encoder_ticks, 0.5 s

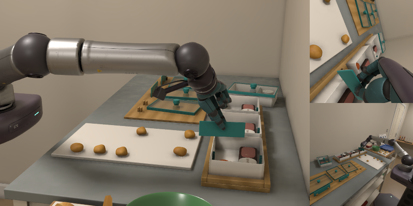R joints 37 73 73 45 -23 71 -114, 741 -32 957, 48 11 -87, -22 98 0, 0, tips 15 40 124, 24 54 125, 7 54 125, -10 42 56, -22 42 51. Torso joints 631. Base. Camera 800 -1045 1322, -21 93 -30, 97 22 0
2464,2882,2873,2565,1783,2856,749,0,15,40,124,24,54,125,7,54,125,-10,42,56,-22,42,51,631,0,0,2048

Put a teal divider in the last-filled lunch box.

2419,2915,2837,2412,1777,2846,781,0,17,53,120,23,48,123,6,47,122,-11,42,56,-22,41,51,631,0,0,2048
